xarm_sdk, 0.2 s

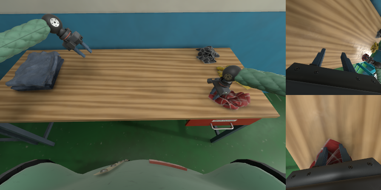R 609 -485 817, 0 1 -100, 100 7 0, 37. L 796 357 1022, 4 -50 -87, 8 -86 50, 51. Base. Head 0 54. Camera 134 -1 1495, 58 0 -82, 0 -100 0
right.set_servo_cartesian([609.5, -485.5, 816.7, -179.8, -0.3, 93.7])
right.set_gripper_position(282)
left.set_servo_cartesian([795.7, 356.9, 1021.6, 149.9, 0.1, 5.1])
left.set_gripper_position(391)
base.move(0.0, 0.0, 0.0)
head.move(0.0, 54.3)

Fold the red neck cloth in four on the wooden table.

right.set_servo_cartesian([610.4, -484.8, 814.2, -179.8, -0.3, 93.7])
left.set_servo_cartesian([795.9, 356.9, 1021.4, 149.8, 0.1, 5.1])
head.move(0.1, 54.3)
